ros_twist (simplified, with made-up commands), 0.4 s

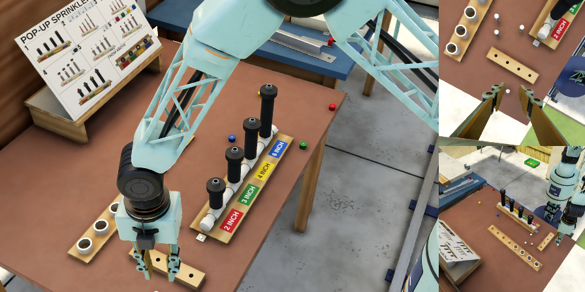R 671 335 102, -1 -2 -100, -92 -38 2, 41. Camera 251 834 1109, 34 -64 -69, -88 -47 0

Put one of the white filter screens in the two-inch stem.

twist: {linear: {x: -0.001, y: 0.053, z: -0.068}, angular: {x: -0.01, y: -0.01, z: 0.28}}
gripper: {position: 0.041}
